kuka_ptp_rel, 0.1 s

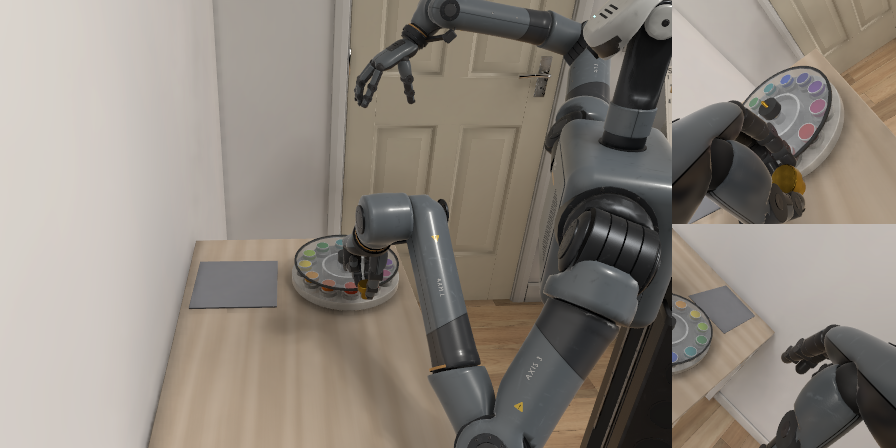R joints 37 119 -16 114 131 -62 -11, 492 -340 318, 1 0 -100, 82 57 1, 96, tips 17 -13 122, 29 106 123, 6 107 125, -18 107 121. L joints 13 34 -20 143 52 -93 0, 415 81 92, 0 -1 -100, -50 86 -1, 23, tips 17 -26 123, 25 -65 125, 6 -65 124, -13 -41 57. Torso joints 565. Base. Camera 233 921 666, 25 -85 -47, -95 -30 4

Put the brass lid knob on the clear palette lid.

R: PTP_REL {A1 -0.07, A2 -0.17, A3 0.07, A4 -0.06, A5 -0.15, A6 -0.06, A7 0.06}
L: PTP_REL {A1 1.45, A2 -2.85, A3 -2.62, A4 -0.19, A5 -6.50, A6 -1.79, A7 6.00}
L: GRIP(8.4)
SET_base({forward 0.0, left 0.0, turn_left 0.06})
